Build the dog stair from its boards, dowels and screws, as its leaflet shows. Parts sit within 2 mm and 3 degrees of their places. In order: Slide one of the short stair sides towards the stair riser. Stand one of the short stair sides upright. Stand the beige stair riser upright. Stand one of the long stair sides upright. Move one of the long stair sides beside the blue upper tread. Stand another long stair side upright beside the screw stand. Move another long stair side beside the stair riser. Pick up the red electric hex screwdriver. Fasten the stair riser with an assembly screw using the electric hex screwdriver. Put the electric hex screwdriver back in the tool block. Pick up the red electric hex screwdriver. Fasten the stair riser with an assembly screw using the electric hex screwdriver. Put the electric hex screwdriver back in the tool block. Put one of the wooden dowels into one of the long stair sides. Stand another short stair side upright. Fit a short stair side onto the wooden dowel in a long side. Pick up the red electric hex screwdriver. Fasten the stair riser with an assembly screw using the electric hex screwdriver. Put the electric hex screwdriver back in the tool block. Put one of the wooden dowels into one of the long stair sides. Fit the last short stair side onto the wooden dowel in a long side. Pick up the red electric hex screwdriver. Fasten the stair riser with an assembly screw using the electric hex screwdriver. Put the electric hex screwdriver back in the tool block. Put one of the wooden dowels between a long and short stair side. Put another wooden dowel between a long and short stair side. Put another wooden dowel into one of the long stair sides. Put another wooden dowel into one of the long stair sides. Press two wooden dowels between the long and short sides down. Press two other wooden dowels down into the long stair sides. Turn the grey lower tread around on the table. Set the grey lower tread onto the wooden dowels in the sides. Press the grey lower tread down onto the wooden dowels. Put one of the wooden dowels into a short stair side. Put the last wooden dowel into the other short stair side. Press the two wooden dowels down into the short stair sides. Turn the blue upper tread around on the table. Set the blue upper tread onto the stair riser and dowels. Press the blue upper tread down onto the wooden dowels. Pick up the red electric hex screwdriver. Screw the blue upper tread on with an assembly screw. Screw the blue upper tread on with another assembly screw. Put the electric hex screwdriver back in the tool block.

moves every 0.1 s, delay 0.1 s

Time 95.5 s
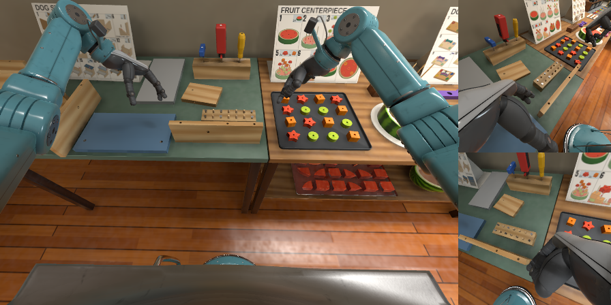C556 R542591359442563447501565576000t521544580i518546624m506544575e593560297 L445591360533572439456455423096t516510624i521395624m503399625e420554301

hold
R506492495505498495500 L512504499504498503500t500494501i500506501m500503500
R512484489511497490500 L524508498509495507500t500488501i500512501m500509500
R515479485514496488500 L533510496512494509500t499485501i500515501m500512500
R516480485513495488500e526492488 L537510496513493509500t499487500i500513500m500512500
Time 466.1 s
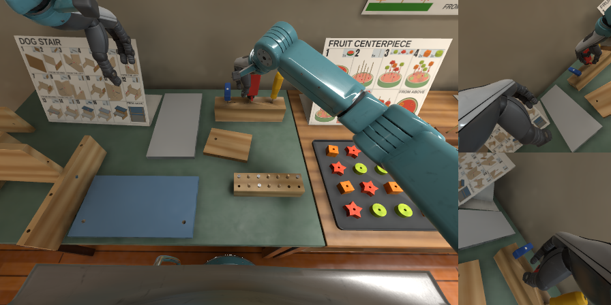C556 R514595376496600506466493594011t515528624i515565625m507543574e577563301 L449555341501600501498501400058t515490624i521417625m504417625e392545286

B500498500
hold
hold
B500499500
B501498500
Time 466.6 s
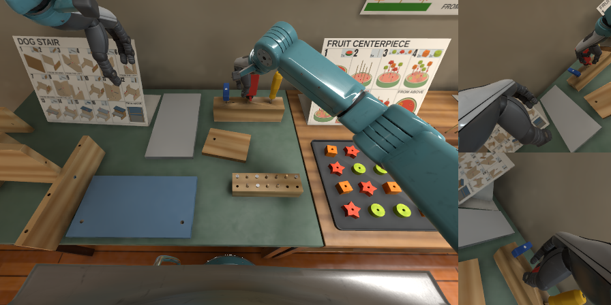C556 R514595376496600506466493594011t515528624i515565625m507543574e577563301 L449555341501600501498501400058t515490624i521417625m504417625e392545286

B501497500
B501496500
B501496500
B501495500
B501495500
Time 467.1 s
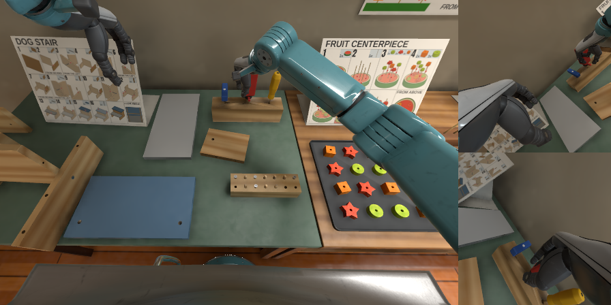C556 R514595376497600506466493594011t515528624i515565625m507543574e577563301 L449555341501600501498501400058t515490624i521417625m504417625e392545286

B501495500
B501496500
B501496500
B500497500
B500498500
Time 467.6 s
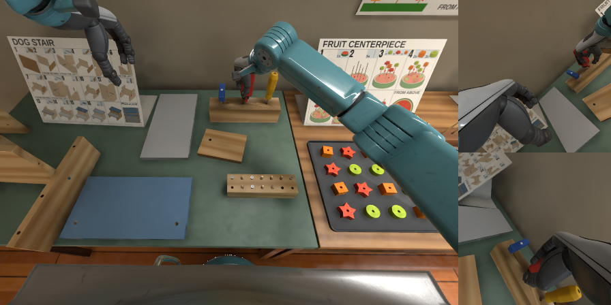C556 R514595376497600506466493594011t515528624i515565625m507543574e577563301 L449555341501600501498501400058t515490624i521417625m504417625e392545286

hold
hold
hold
hold
hold
Lt508495501i500494500m501498501
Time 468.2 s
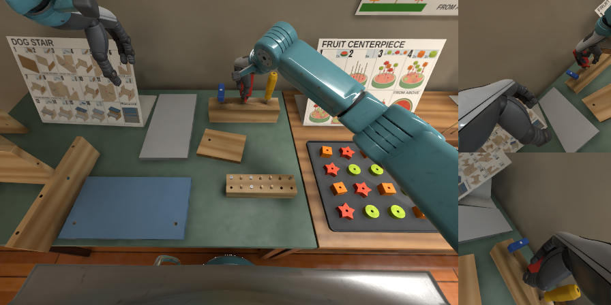C556 R514595376497600506466493594011t515528624i515565625m507543574e577563301 L449555341501600501498501400058t515490624i521417625m504417625e392545286

Lt536476497i502478496m500484502
Lt553453483i504457486m500462498
Lt545434465i505454479m500445486
Lt509429454i504464478m501449476
Lt487448464i502482485
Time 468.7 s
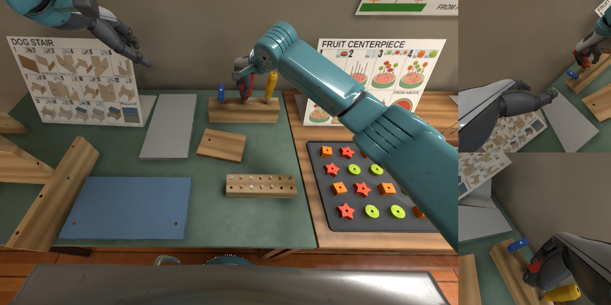C556 R514595376497600506466493594011t515528624i515565625m507543574e577563301 L449555341501600501498501400046t575424593i526365606m504360615e392545286

Lt487475482i501493493m500489490
Lt492493496i498503503m499500500
Lt497508507i492527521m499527517
Lt491522512i490560529m500579514
Lt482536511i494581519m502599477
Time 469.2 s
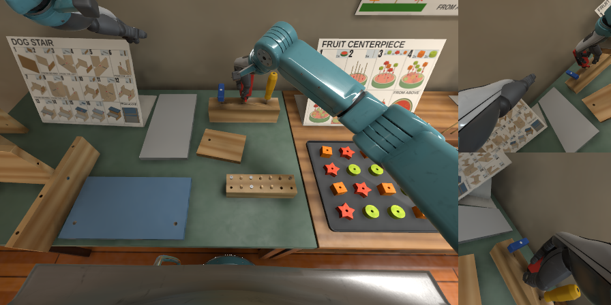C556 R514595376497600506466493594011t515528624i515565625m507543574e577563301 L449555341501600501498501400008t556407584i519385620m504383623e392545286

Lt470544500i498565505m502572454
Lt473536494m502529461
Lt481523493i500510498
Lt492509497i500502499m501502493
Lt496503497
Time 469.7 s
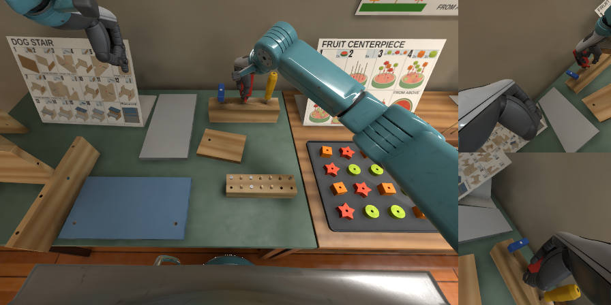C556 R514595376497600506466493594011t515528624i515565625m507543574e577563301 L449555341501600501498501400000t524453582i517448626m506456579e392545286

Rt508503501i499507501m499500502 Lt498502499i500504499
Rt532518495i499528499m499505522 Li501504499m500500499
Rt548536482i504553490m496539550
Rt542552466i508564476m494592537 Li500501500
Rt514557457i509545477m496598509
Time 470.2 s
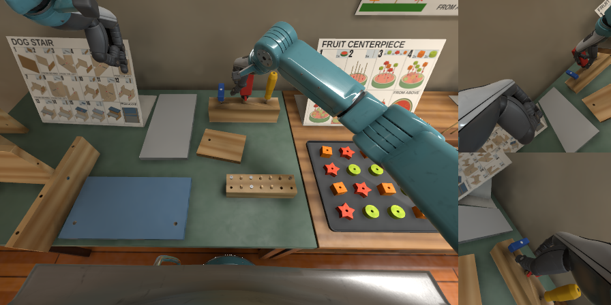C556 R514595375497600506466493594023t564560609i518617617m502580625e577563301 L449555341501600501498501400000t521455581i518453624m506457574e392545286

Rt491544466i508521486m502571479
Rt490522482i505507494m504528481
Rt491506497i501497504m503506495
Rt497492507i493472519m500477515
Rt492477512i491439526m500422515
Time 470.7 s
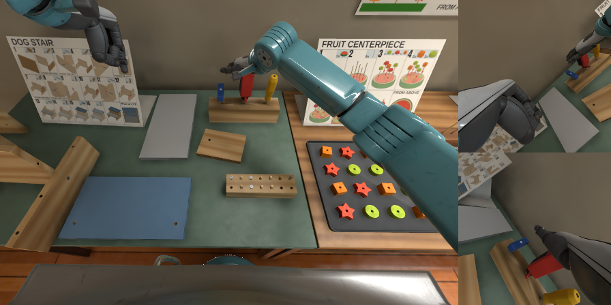C556 R514595376497600506466493594022t557600578i523631610m504644610e577563301 L449555341501600501498501400000t521456581i517452625m506457574e392545286

Rt483464511i493422517m502401478
Rt471456500i498436503m503425456
Rt473463496i501466496m502470459
Rt481476493m501494481
Rt491490497
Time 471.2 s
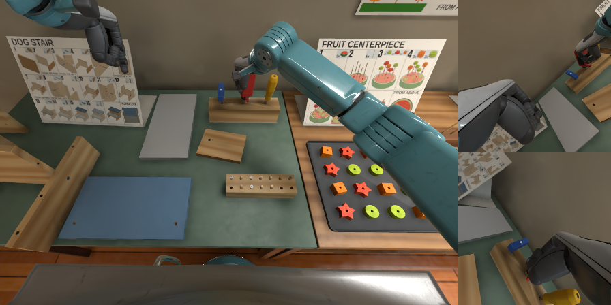C556 R514595376497600506466493594000t525548584i517549625m506544579e577563301 L449555341501600501498501400000t521456581i517452625m506457574e392545286

Rt496497497i500498500m500500495
R501504495500500501500t498499499m500500498 L503508500501500499500
R502509487500499503500t499499499i500499500 L506520501502500497500
R504514480501498504500 L510532502503501495500
R504516477501498505500 L512540502503501493500
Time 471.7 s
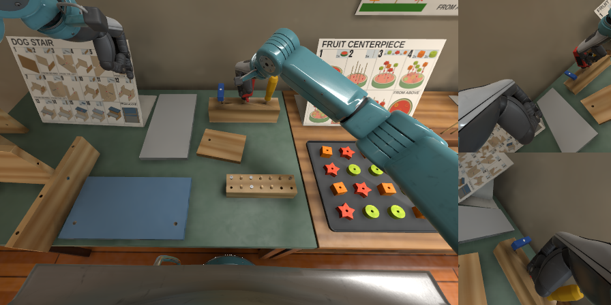C556 R515597372494600507465492593000t521545581i517548625m506543575e579565299 L451560341504600503498503400000t521456581i517452625m506457574e392547285

R504518474500498506500 L514546502504501492500
R504519472500497506500 L515548502504501492500
R505521470500497506500 L515549502504501492500
R506522469500497507500 L515549503505501491500
R505522469500497507500 L515549503505501491500
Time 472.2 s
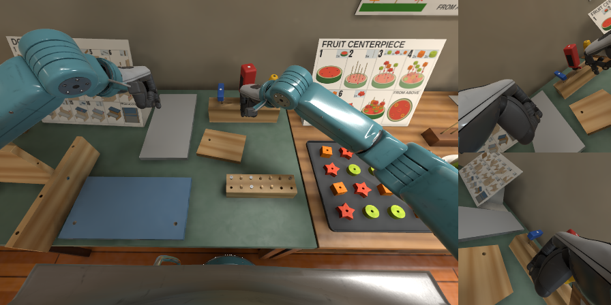C556 R517607358483598507462487592000t521544581i517548625m506543575e590576290 L459584343518598510497510401000t521456581i517452625m506457574e390561277

R505521470501497506500 L515549502505501492500e501524484
R504520472501498506500 L515549502504501492500
R504519474500498506500e518510477 L514548503504501492500
R504516476500498505500 L513544502504501492500
R504515478500498505500 L512539502504501493500
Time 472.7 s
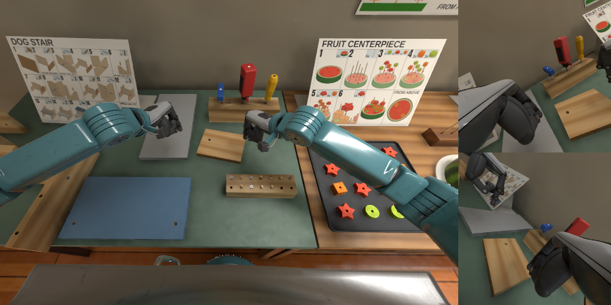C556 R519617343472596508460481590000t521544581i517548625m506543575e601584277 L467609344532593516497518402000t521456581i517452625m506457574e391574269

R503513482500498504500 L510533502504500495500
R502511485500498503500 L509527501503500496500
R501507490500499502500 L505517501
hold
R501501500 L500501500
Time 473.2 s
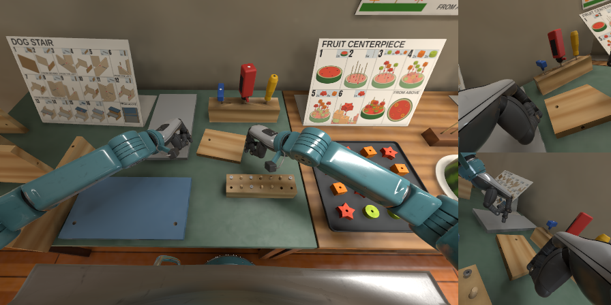C556 R520622335467594507459478589000t521544581i517548625m506543575e606587269 L471623345539590520498523403000t521456581i517452625m506457574e396583264

L500500500500500499500
hold
R500500500 L500500500500500500500
R499503500 L500503500
R499512500 L501512500
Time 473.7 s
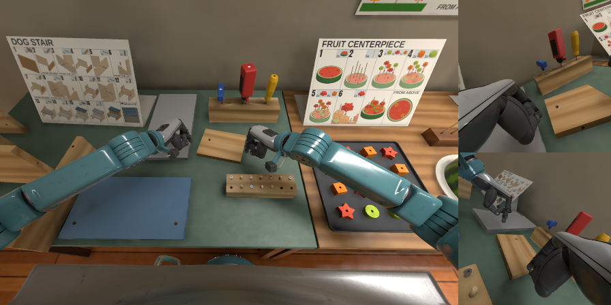C556 R520623335467594507459478589000t521544581i517548625m506543575e606587269 L471623345540590520498523403000t521456581i517452625m506457574e396583264

R498521500 L502521499
R497524500 L502524499
R497523500 L502522500
R499518501 L502517500
R499513500 L501512499e503503499
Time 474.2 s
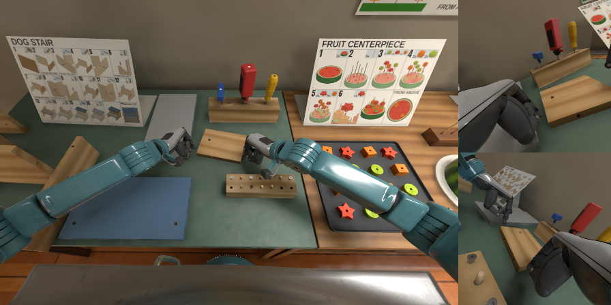C556 R519633335467594507459479589000t521544581i517548625m506543575e604590267 L472633345540590520498523403000t521456581i517452625m506457574e399587262

R498508500 L502508499e502501500
R496505501 L503506499
R495503501 L505503499
R495501501 L505502499
R496500501
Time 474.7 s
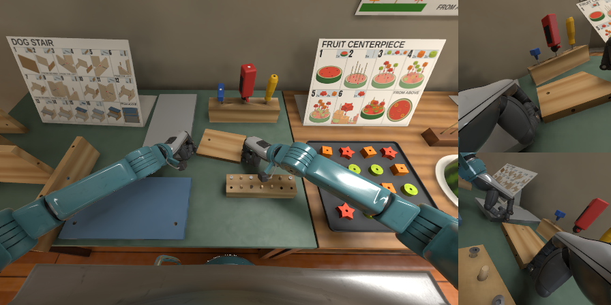C556 R518636336467594507459479589000t521544581i517547624m506543575e601592266 L474636345539590520498523403000t521456581i517452625m506457574e401589262

hold
Ri499504501
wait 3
L503500499
R497495500 L503496499
R497490500 L503491499
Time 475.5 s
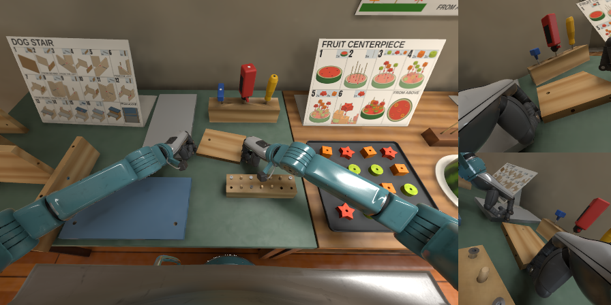C556 R517637336467594507459479589000t521544580i518545623m506543575e601592267 L474637345539590521498523403000t521456581i517452625m506457574e401589262

R497485501i499505502 L503486500
R498482501i499506502 L504483501i500502499
R498480502 L504480501
R498478502i499507502 L504479502i501503499
R498478504496500502500i499508502 L504478504496501500500i500501500
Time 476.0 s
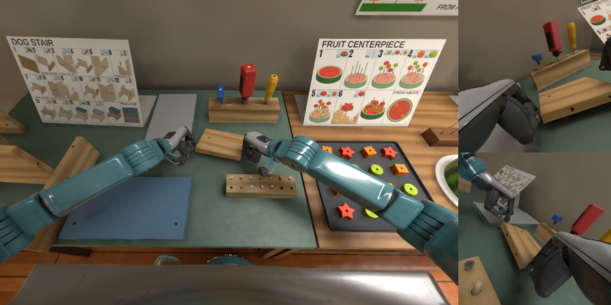C556 R517629337467594507459479589000t521544580i518545624m506543575e602590269 L474629345539590521498523403000t521456581i517451625m506457574e399586264

R498478506491500503500 L505478506491501501500
R499480508486500504500 L505479506486500503500i500503499
R500482509483499504500i499508502 L505482506483500503500i501506498
R500484509482499505500 L505484507481501504500i501506498
R499486509481500505500i499509503 L506486508481501504500i501505498
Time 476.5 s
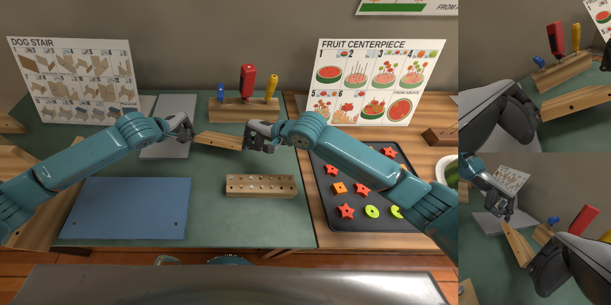C556 R518621339464593491460493591000t521544580i518546624m506543575e602584276 L474620348535593505498506400000t521456581i517451625m506457574e400580274

R499488509481500505500 L506488508481501504500i501505498
R499489508481500505500i498509503 L506490508480501503500i501505498
R499491508481500505500i499509502 L506490508480501503500i501503499
R499492509480500505500i499508502 L506491509480501504500
R499493509480500505500 L506492509481501504500
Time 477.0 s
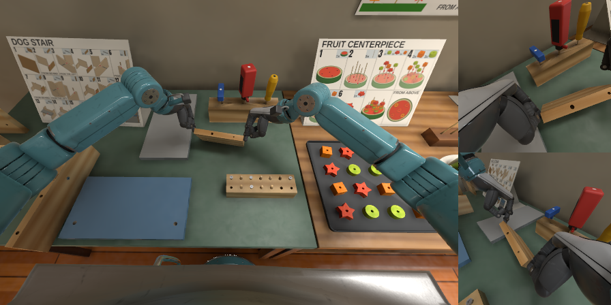C556 R519615342457581461460521589000t521544581i517548624m506543575e597578285 L475615351529592472499472404000t521456581i517453624m506457574e410572288

R499494510481499506500i499507502 L506493509481500504500
R499496510482499506500i499506502 L506495508481500504500i500504498
R498497508482500505500 L506497509481501503500
R498498507484500504500 L506498508484501503500
R498498506486500503500 L506499505487500502500i500501499
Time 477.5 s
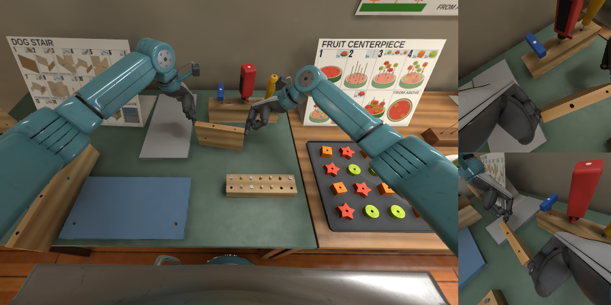C556 R520613346451560436457546577000t521544581i517551625m506543575e587574293 L475612355522579443502441419000t521456581i517453624m506457574e427563301

R498498504491500503500i499504501 L505498503492500502500i500500499
R497499501
L504499500i500502500
R497501499 L503502499500500499500i501509497
R497502500 L503503499i502511496
